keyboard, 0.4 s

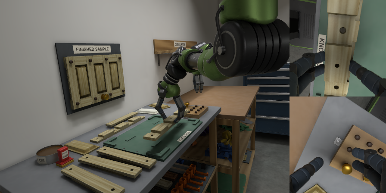R 297 209 1150, 0 100 0, 1 0 -100, 46, tips 0 -32 145, 12 31 147, -12 31 147. L 83 242 745, 1 100 -2, -87 2 49, 32, tips 0 24 144, 12 -25 146, -12 -25 146. Base. Camera 320, -2 19 98, 100 9 0

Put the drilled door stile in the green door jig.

L> d7 f26 w4 e1 x15
